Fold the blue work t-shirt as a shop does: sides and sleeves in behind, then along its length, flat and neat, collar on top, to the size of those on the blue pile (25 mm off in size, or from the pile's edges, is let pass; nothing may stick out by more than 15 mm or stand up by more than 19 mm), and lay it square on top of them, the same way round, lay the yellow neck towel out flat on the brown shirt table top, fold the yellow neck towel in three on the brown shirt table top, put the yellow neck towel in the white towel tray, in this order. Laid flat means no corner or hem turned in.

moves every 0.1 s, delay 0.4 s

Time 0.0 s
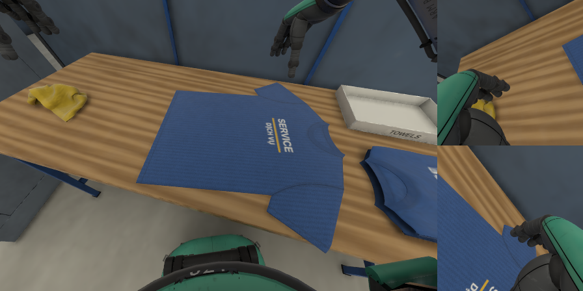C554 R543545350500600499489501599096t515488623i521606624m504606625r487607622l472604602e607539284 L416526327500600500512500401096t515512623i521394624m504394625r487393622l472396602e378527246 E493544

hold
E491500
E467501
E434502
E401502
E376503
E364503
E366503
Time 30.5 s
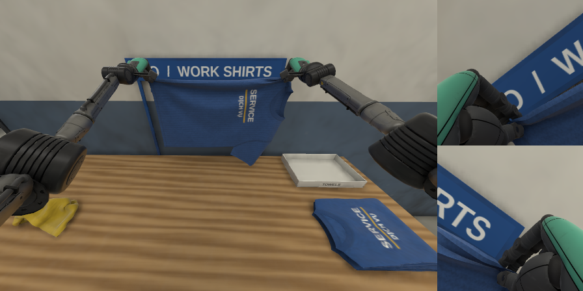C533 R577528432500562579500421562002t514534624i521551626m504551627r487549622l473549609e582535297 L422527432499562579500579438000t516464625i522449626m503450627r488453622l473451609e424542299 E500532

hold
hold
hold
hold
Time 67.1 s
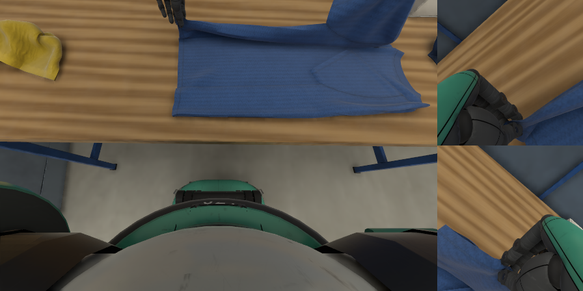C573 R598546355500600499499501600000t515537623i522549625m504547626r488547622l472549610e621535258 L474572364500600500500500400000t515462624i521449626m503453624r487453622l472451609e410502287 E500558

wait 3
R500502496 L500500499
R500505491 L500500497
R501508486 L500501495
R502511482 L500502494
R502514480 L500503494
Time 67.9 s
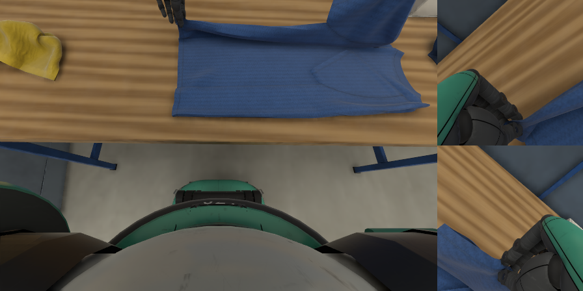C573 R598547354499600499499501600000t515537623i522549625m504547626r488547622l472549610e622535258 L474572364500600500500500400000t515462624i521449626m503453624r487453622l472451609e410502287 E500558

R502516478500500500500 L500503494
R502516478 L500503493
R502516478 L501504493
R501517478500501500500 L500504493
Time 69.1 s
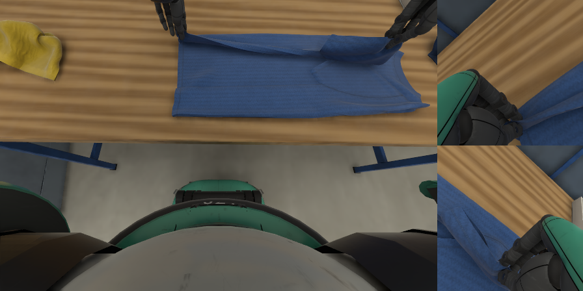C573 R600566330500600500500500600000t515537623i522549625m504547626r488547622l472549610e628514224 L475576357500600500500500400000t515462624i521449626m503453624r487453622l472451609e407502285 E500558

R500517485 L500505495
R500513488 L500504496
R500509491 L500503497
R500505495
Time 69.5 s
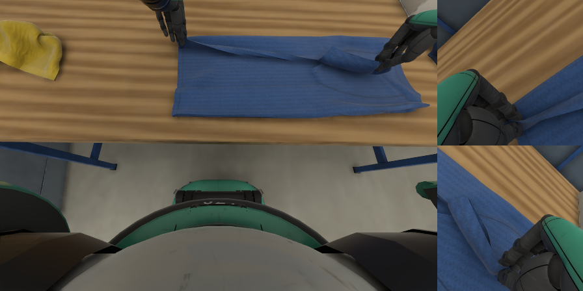C573 R600575322500600500500500600000t515537623i522549625m504547626r488547622l472549610e626507217 L474579354500600500500500400000t515462624i521449626m503453624r487453622l472451609e406503285 E500558

hold
hold
hold
hold
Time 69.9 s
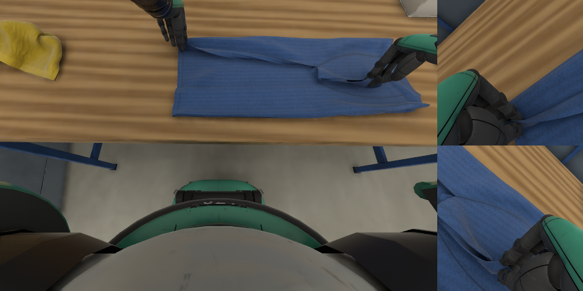C573 R600580317500600500500500600000t515537623i522549625m504547626r488547622l472549610e625505215 L474581353500600500500500400000t515462624i521449626m503453624r487453622l472451609e406503285 E500558

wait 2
E493492
E473471
E451447
E440436
E450447
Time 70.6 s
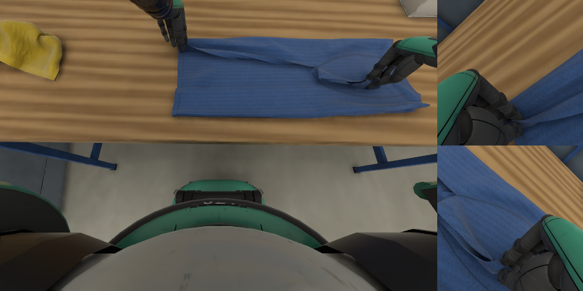C573 R600580317500600500499500600000t515537623i522549625m504547626r488547622l472549610e625505216 L474581353500600500501500400000t515462624i521449626m503453624r487453622l472451609e405503284 E500558

hold
hold
hold
hold
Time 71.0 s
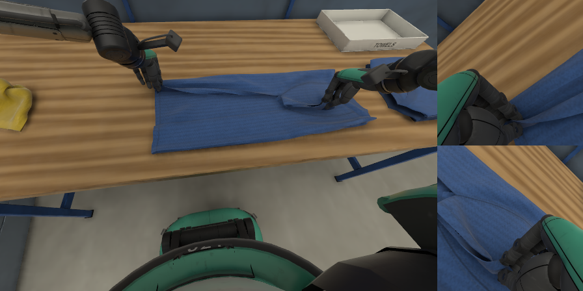C559 R580584332500600500479500598000t515537623i522549625m504547626r488547622l472549610e626509237 L450585341500600500521500402000t515462624i521449626m503453624r487453622l472451609e397507260 E488545

hold
hold
Rt506539479 Lt506459477
R500500499t505534483i497480490m501492494r500503500l500503500 L500500499t505464481i497522489m502507496r500497500l500497501
R501500498t502514495i499498498m500506499r499511501l498513501 L500500498t502485494i499504497m501494500r499489501l498489501
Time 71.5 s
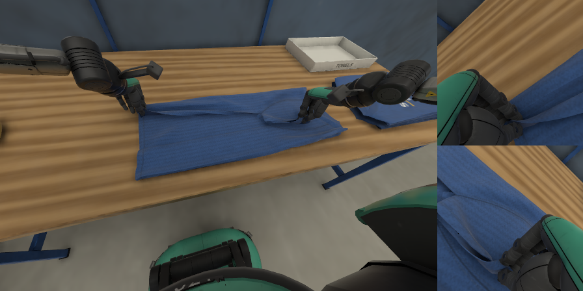C556 R576585334500600500475500597000t515537623i522549625m504547626r488547622l472549610e625510242 L445586338500600500525500403000t515462624i521449626m503453624r487453622l472451609e396508255 E485542

R501500497t500492501i499515501m499517500r499520500l499519501 L500500497t500509500i500486500m500481501r499480500l499478501
Rt499484501i499520500m498520500r500521500l500519500 L501499497t499516501i499481501m500482501r500479500l500482500
R500499498t500480502i499520499m498519500 L501499497t499520501i499479499m501482500
R501500497t500488501i500512499m499510500r501508499l501507499 Lt500512500i500489499m501490500r501493499l502494499
R501500497t500496500i500504500l501504499 L500500497t500504500i500497499m500495500l501496499
R501500497t500501500i500499500 L500500497
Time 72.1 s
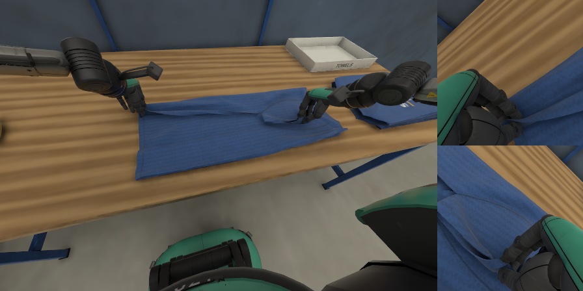C556 R576585334500600500475500597006t515537623i521557626m505558625r487561622l471563611e625509242 L445586337500600500525500403006t516463623i521443626m504441625r487439622l471436611e395508254 E485542

L501500497t500499500r500499500
R500500497 L501499497
R501500497 L501499497
R501500497
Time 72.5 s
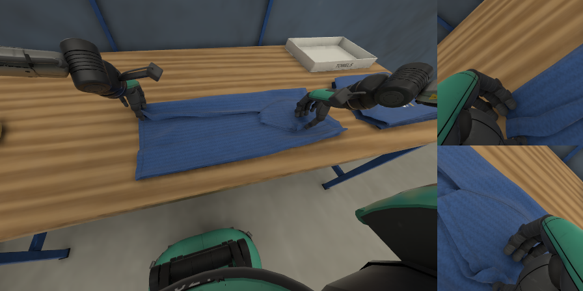C556 R576585333500600500475500597036t515521624i521573625m504572626r488572621l472573609e625508241 L445586336500600500525500403036t515479624i521428625m504428625r488429621l473427609e395508254 E485542

L500500499
hold
hold
R500500501498500499500 L500500500498500500500
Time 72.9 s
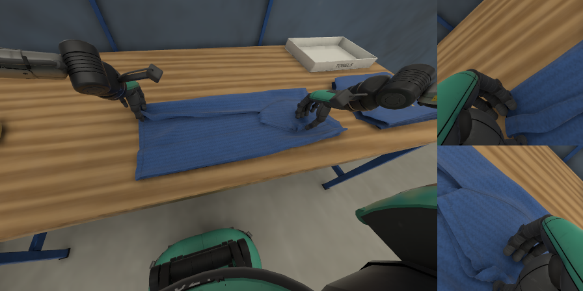C556 R577585331500600500475500597034t515522625i521571625m504572626r488572621l472574609e625507240 L446586335500600500525500403035t515478624i521428625m504428625r488428621l472426609e395507253 E485542

R500500501495500498500 L500499501495500499500
R500502501491500498500 L500499502491500498500
R499503502489500497500 L500499501488500497500
R499502502487500497500 L501500501486500496500
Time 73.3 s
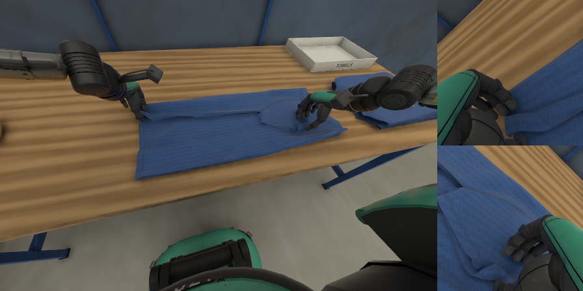C556 R577585331500600499475501597034t515522625i521571625m504572626r488572621l472574609e625507240 L446586335500600499525499403034t515478624i521428625m504428625r488428621l472426609e395507254 E485542

R499501502486500497500 L501500501487500496500
R500501498490500498500 L502500497491500498500
R502501493 L504499492
R503500488500500499500 L504499486
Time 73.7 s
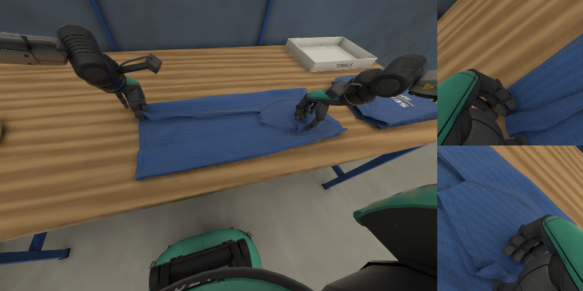C556 R577586331504599483475517595034t515522625i521571625m504572626r488572621l472574609e625512247 L446585335505598483525482405034t515478624i521428625m504428625r488428621l472426609e397507256 E485542

R504500484 L504499483
R504500484 L505500483e493501493
R504500484 L505500484
R504499484 L506500484
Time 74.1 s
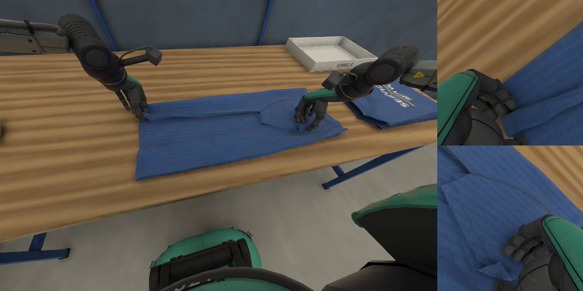C556 R577587329506597475476526593034t515522625i521571625m504572626r488572621l472574609e625514248 L447585331506597475524474407034t515478624i521428625m504428625r488428621l472426609e398507257 E485542

R504498484 L505500483
R504498485e498492485 L504499484
R503497488 L503499487
R502496493501500501500 L502498491501502500500
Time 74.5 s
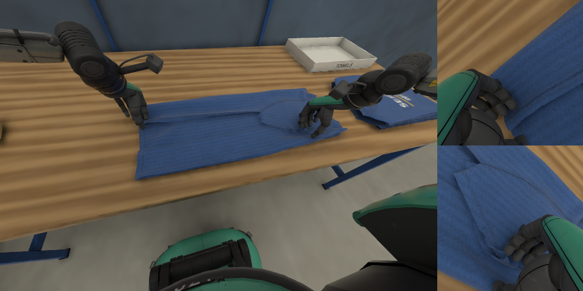C556 R579587322507597475476526594034t515522625i521571625m504572626r488572621l472574609e625507242 L450586324506597475524474407034t515478624i521428625m504428625r488428621l472426609e395507254 E485542

R501494497503500501500 L500495495503504500500
R500491499503500501500 L500492497504506500500
R500488500504500501500 L499489497504506500500
R500486500504500501500 L499486497504506501500
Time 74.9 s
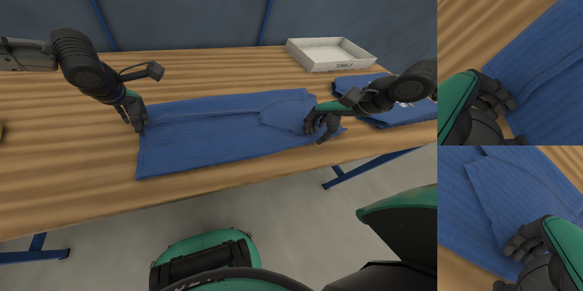C556 R580585317506597476476525594034t515522625i521571625m504572626r488572621l472574609e624504236 L451585319506597476524475406034t515478624i521428625m504428625r488428621l472426609e394506251 E485542

R500484500504500501500 L500483497504506501500
R500483500503500501500 L500482499503505500500
R500484500503500501500 L500483499503504500500
R500487500 L500486499502503501500
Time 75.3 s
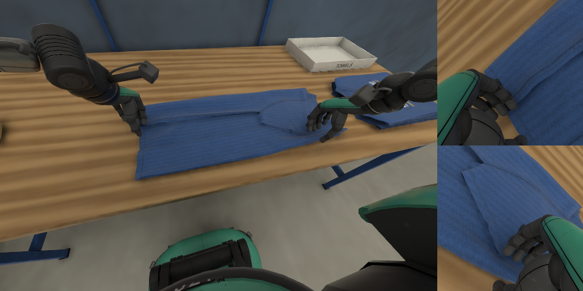C556 R580581317505598481475519595034t515522625i521571625m504572626r488572621l472574609e623502232 L450581318503598481516481403034t515478624i521428625m504428625r488428621l472426609e391505247 E485542

R500490500502500500500 L500490499502503501500
R500494501 L500494500
hold
hold
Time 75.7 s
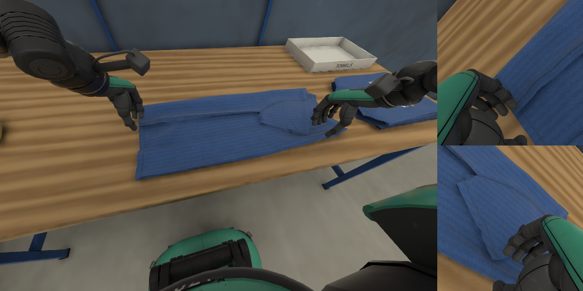C556 R580574317503599486475515596034t515522625i521571625m504572626r488572621l472574609e622501228 L450574317501599485509485402034t515478624i521428625m504428625r488428621l472426609e390503244 E485542

hold
R500497499 L500497500
R500491499e500490499 L500490499e506480497
R500483499501500500500e502480500 L501482499e512462494
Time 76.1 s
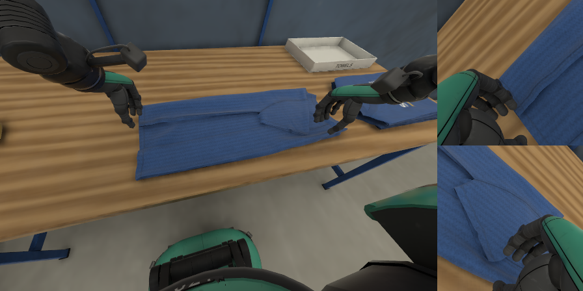C556 R580573318504599487475514596034t515522625i521571625m504572626r488572621l472574609e622501227 L450573317501599486508486401034t515478624i521428625m504428625r488428621l472426609e390502243 E485542

R501475499e504474500 L501474499501500500500e515454493
R501472498e504474500 L500472498e514456492
R500473499e503476501 L500473499e512461493
R500478500e504478502 L499477501e510467495
R499480501e504479502 L499480501e510470497
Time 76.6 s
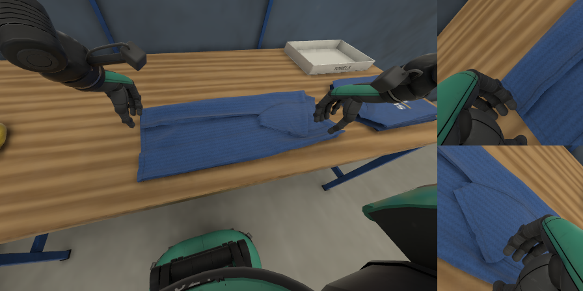C555 R579573320504599488475513596034t515522625i521571625m504572626r488572621l472574609e622500229 L450572319501599487508487401034t515478624i521428625m504428625r488428621l472426609e393495243 E485542

R500481501e504480503 L500481500e509472497
R500480500e503480502 L501481499e508473498
R500480500e503480502 L500481500e508474498
R500482500e503480503 L499482501e508475499
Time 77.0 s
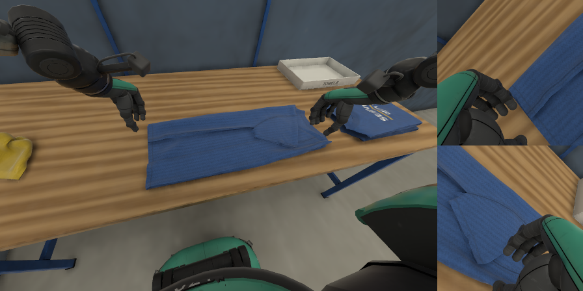C552 R578574325504599488475513596034t515522625i521571625m504572626r488572621l472574609e622502235 L448573325501599487508487401034t515478624i521428625m504428625r488428621l472426609e397492245 E485542

R500486501499500500500e503480505 L499487500e507477501
Re502485505 L500494500499500500500e505485502
L500500501
hold
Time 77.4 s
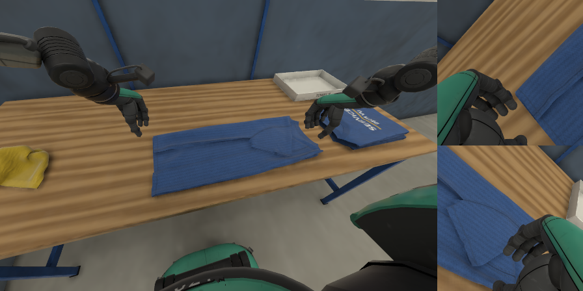C549 R577576330504599487475513596034t515522625i521571625m504572626r488572621l472574609e622504241 L447576329501599487508487401034t515478624i521428625m504428625r488428621l472426609e399492249 E485542

hold
hold
hold
B499502497
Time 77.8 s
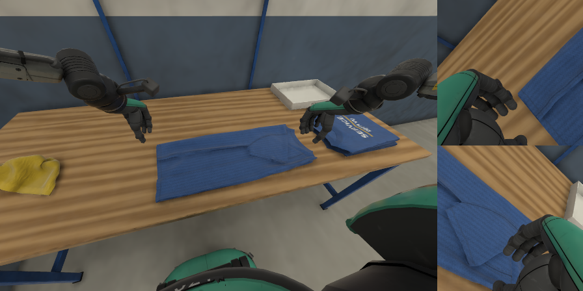C548 R576581333504599486475514596034t515522625i521571625m504572626r488572621l472574609e622507245 L446581332501599486509486401034t515478624i521428625m504428625r488428621l472426609e399494252 E485542

B498508488
B497516475
B496525463
B495533452
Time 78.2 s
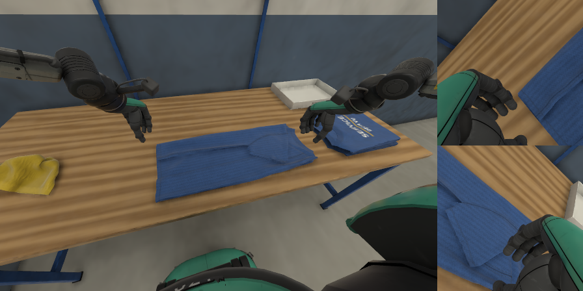C548 R576580333504599487475514596034t515522625i521571625m504572626r488572621l472574609e622507244 L446580332501599486509486401034t515478624i521428625m504428625r488428621l472426609e399494252 E485542

B495539442
B494543434
B494547428
B494550424
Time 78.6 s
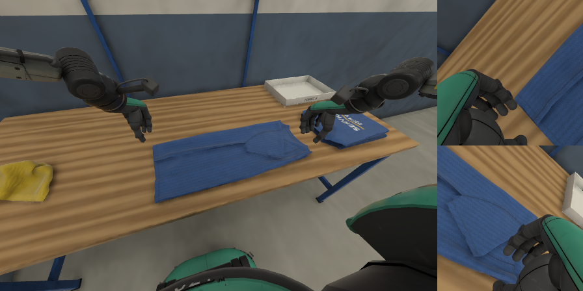C548 R576580333503599486475514596034t515522625i521571625m504572626r488572621l472574609e620507241 L446580332501599486509486401034t515478624i521428625m504428625r488428621l472426609e398494253 E485542

B494552422
R498499500 B493552422
B493551425
B494547429
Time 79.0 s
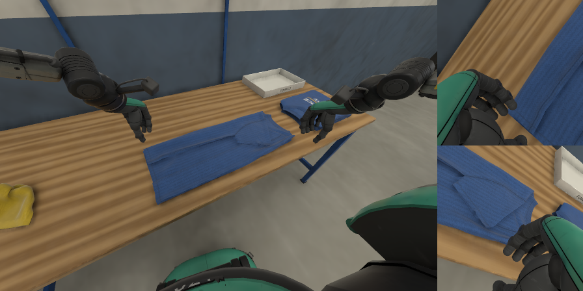C548 R576580333503599487475514596034t515522625i521571625m504572626r488572621l472574609e620507240 L446580332501599486509486401034t515478624i521428625m504428625r488428621l472426609e398494254 E485542

B495543435
B495538442
B495531452
L501499500 B496524464
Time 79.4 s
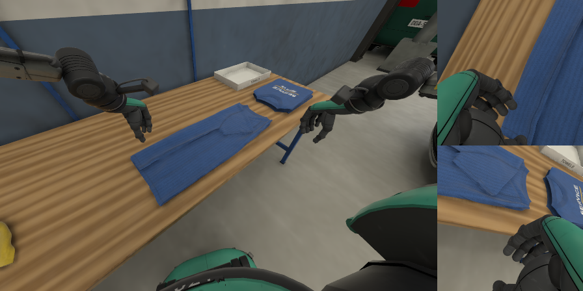C548 R576580333504599487475514596034t515522625i521571625m504572626r488572621l472574609e621507241 L446580332501599486509486401034t515478624i521428625m504428625r488428621l472426609e399494254 E485542

B497516476
B498508488
hold
hold
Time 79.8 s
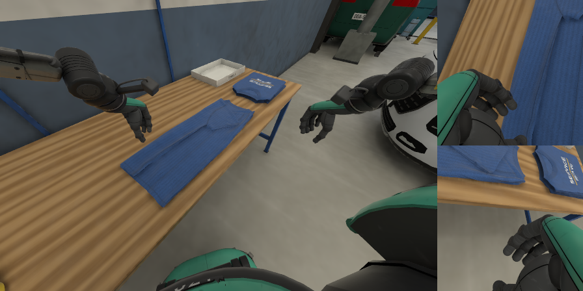C548 R576580333504599487475514596034t515522625i521571625m504572626r488572621l472574609e622507243 L446580332501599486509486401034t515478624i521428625m504428625r488428621l472426609e400494253 E485542

hold
hold
hold
hold
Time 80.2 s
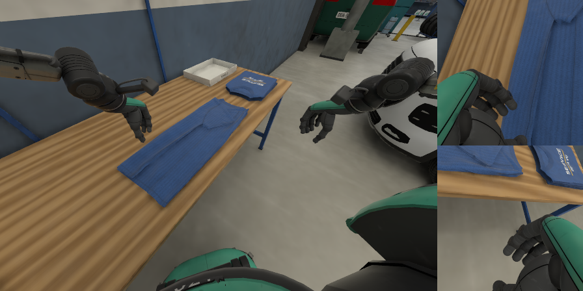C548 R576580333504599487475514596034t515522625i521571625m504572626r488572621l472574609e622507245 L446580332501599486509486401034t515478624i521428625m504428625r488428621l472426609e400494252 E485542

L496498501
L488495502501499500500
L477490502503497501500
L466486501504496501500
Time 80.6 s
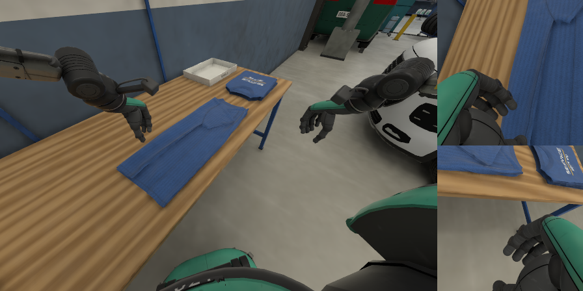C548 R576580333504599487475514596034t515522625i521571625m504572626r488572621l472574609e622507245 L446580332501599486509486401034t515478624i521428625m504428625r488428621l472426609e400494252 E485542

L457483500504495501500e486498475
L449480499505494501500e484499470
L444479496506493500500e481503464
L440480491506492499500e479508460
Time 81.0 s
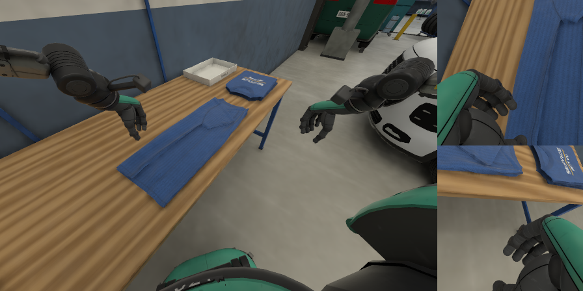C548 R576580333504599487475514596034t515522625i521571625m504572626r488572621l472574609e622507245 L439577332501599489511489401034t515478624i521428625m504428625r488428621l472426609e395494246 E485542

L438482486506493498500e479514457
L440485482507494497500e479520455
L445492480507494496500e480528455
L453499479507496494500e483534459
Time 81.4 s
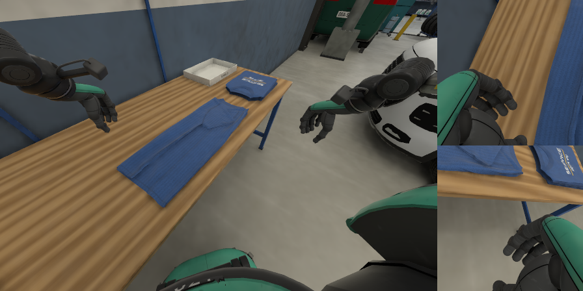C548 R576580333504599487475514596034t515522625i521571625m504572626r488572621l472574609e622507245 L417569332501600497521497402034t515478624i521428625m504428625r488428621l472426609e387496231 E485542

L463507480507498493500e486540463
L475512485507500492500e488547469
L485518489507502492500e491553477
L491528491504505495500e496554486
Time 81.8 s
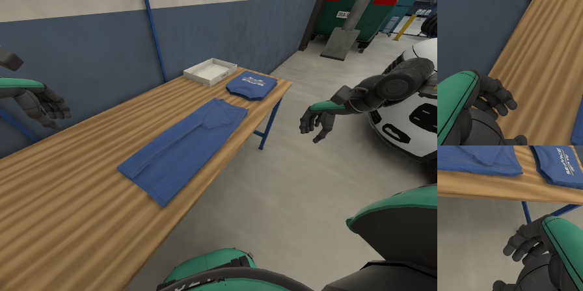C548 R576580333504599487475514596034t515522625i521571625m504572626r488572621l472574609e622507245 L392563325507599508530505405034t515478624i521428625m504428625r488428621l472426609e379507212 E485542

L495538493499507500500e499552494
L502544496495509504500e500548504
L512544502494512505500e502545512
L522538508495515506500e504540518
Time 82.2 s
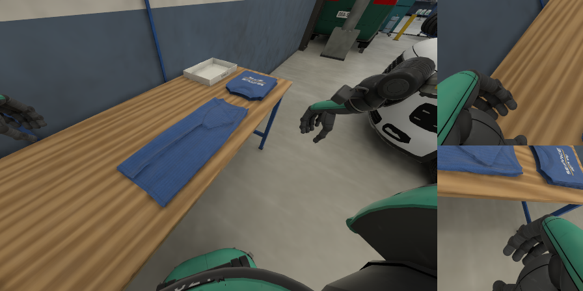C548 R576580333504599487475514596034t515522625i521571625m504572626r488572621l472574609e622506245 L382569319519597518529512405034t515478624i521428625m504428625r488428621l472426609e375529201 E485542

L530534511496516506500e506536522
L534528514497517507500e507530525
L535521515498517507500e507524526
L533515515498515506500e507518525
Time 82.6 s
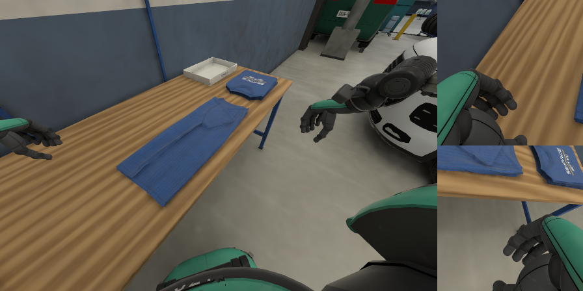C548 R576579332504599487475514596034t515522625i521571625m504572626r488572621l472574609e622506244 L385587318516598509514507401034t515478624i521428625m504428625r488428621l472426609e376549206 E485542

L530511513499513506500e506513523
L525507511500512506500e505509519
L519505507500509504500e504507514
L512502505500506502500e503504509
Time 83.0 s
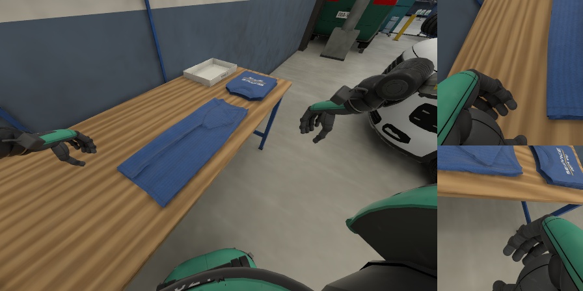C548 R576580333504599487475514596034t515522625i521571625m504572626r488572621l472574609e622506245 L398599323508600502488502401034t515478624i521428625m504428625r488428621l472426609e379560217 E485542

L506501502
hold
hold
hold
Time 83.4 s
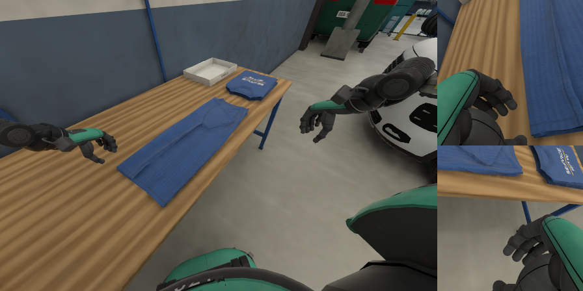C548 R576580333504599487475514596034t515522625i521571625m504572626r488572621l472574609e622506245 L408602327501600500473500404034t515478624i521428625m504428625r488428621l472426609e380563224 E485542

hold
R499501500
R497502500499501501500
R495505500498502503500e503508504
R492508500497503505500e505514506
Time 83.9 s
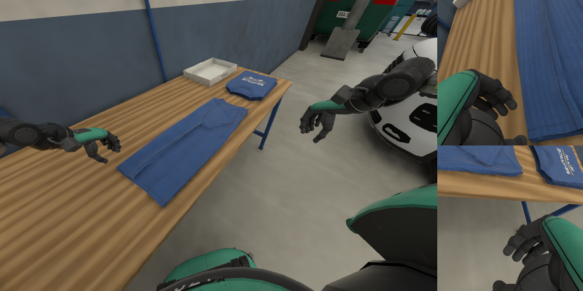C548 R576580333504599487475514596034t515522625i521571625m504572626r488572621l472574609e622506245 L409602328500600500472500404034t515478624i521428625m504428625r488428621l472426609e381563224 E485542

R488511501496504506500e505517510
R484513501495504506500e505520513
R480515500494505507500e505524515
R475516500493505508500e504527518
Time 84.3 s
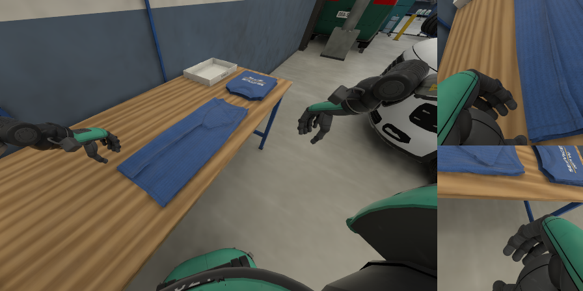C548 R573582332499599484477516596034t515522625i521571625m504572626r488572621l472574609e623510247 L409602328501600500472500404034t515478624i521428625m504428625r488428621l472426609e381563224 E485542

R470518500492505508500e502529523 L500499500
R465520499491506508500e500532525
R461519499490505508500
R455520497489504507500
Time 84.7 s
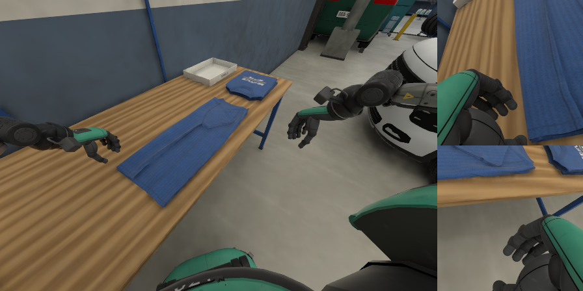C548 R564588332488596476481522596034t515522625i521571625m504572626r488572621l472574609e625520253 L409602328500600500472500404034t515478624i521428625m504428625r488428621l472426609e381563224 E485542

R450518495489504505500
R446516493489504504500e482531538
R444514490489503502500e476527540
R442511488491502500500e470525541
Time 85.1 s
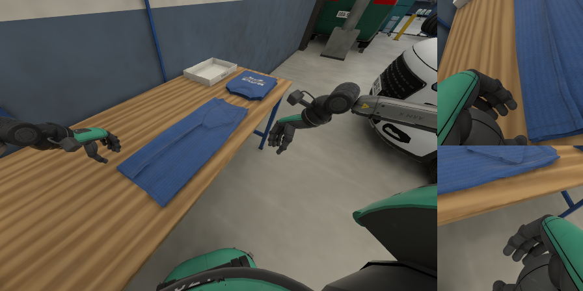C548 R547597331475589463485534593034t515522625i521571625m504572626r488572621l472574609e623534266 L409602328500600500472500404034t515478624i521428625m504428625r488428621l472426609e381563224 E485542

R440511485492502498500e465523541
R440508483493501496500e460518541
R442505480495500494500e455514539
R444504478498501493500e451509536
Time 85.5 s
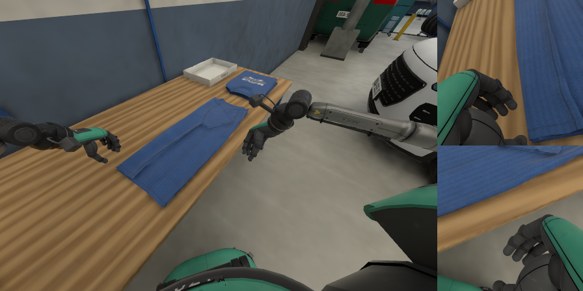C548 R523603327470582451488548587034t515522625i521571625m504572626r488572621l472574609e613547283 L409602328500600500472500404034t515478624i521428625m504428625r488428621l472426609e381563224 E485542

R447502477500501491500e448504533
R451501476503501490500e446499530
R455500476506500491500e445495525
R459499477508501491500e446492520
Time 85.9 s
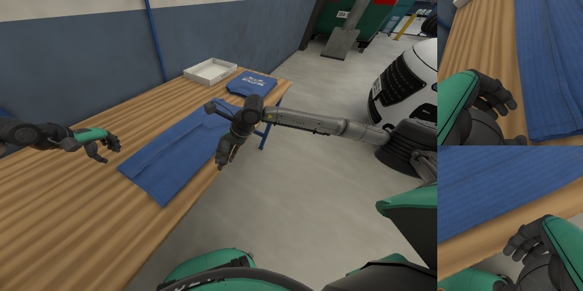C548 R498606318476580445494555583034t515522625i521571625m504572626r488572621l472574609e594553300 L409602328500600500472500404034t515478624i521428625m504428625r488428621l472426609e381563224 E485542

R464498478510501491500e446488515
R468498479512501492500e448487510
R472497481513501493500e451486506
R475497482514502494500e455485503
